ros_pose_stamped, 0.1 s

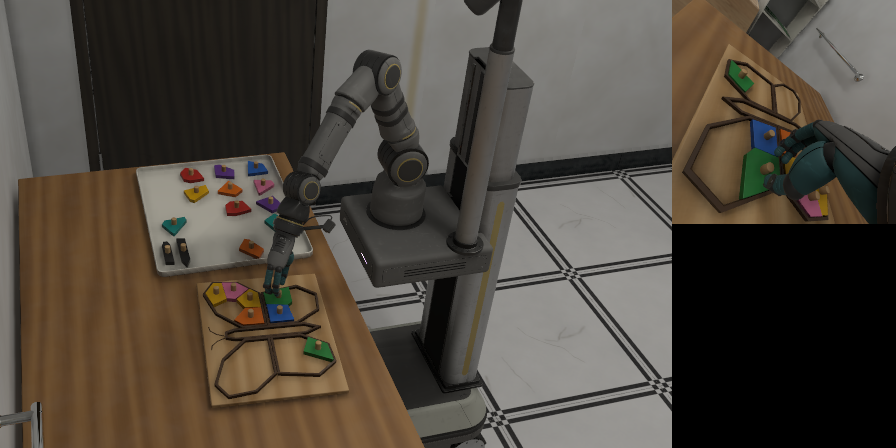R 429 264 851, 5 0 -100, 65 76 3, 25, tips 13 20 104, 20 58 105, 5 58 105. Base. Camera 794 1642 2053, -27 -76 -59, -96 29 6
pose: {position: {x: 0.4292, y: 0.2639, z: 0.8514}, orientation: {x: 0.349, y: 0.937, z: 0.008, w: 0.021}}
gripper: {position: 0.0253}
thumb: {thumb_x: 0.0129, thumb_y: 0.0200, thumb_z: 0.1043}
index: {index_x: 0.0201, index_y: 0.0580, index_z: 0.1055}
middle: {middle_x: 0.0053, middle_y: 0.0579, middle_z: 0.1051}
base: {forward: 0.0000, left: 0.0000, turn_left: 0.000}

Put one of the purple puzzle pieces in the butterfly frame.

pose: {position: {x: 0.4262, y: 0.2479, z: 0.8762}, orientation: {x: 0.339, y: 0.941, z: 0.007, w: 0.021}}
gripper: {position: 0.0258}
thumb: {thumb_x: 0.0131, thumb_y: 0.0190, thumb_z: 0.1043}
index: {index_x: 0.0202, index_y: 0.0581, index_z: 0.1055}
middle: {middle_x: 0.0053, middle_y: 0.0584, middle_z: 0.1051}
base: {forward: 0.0001, left: 0.0000, turn_left: 0.000}
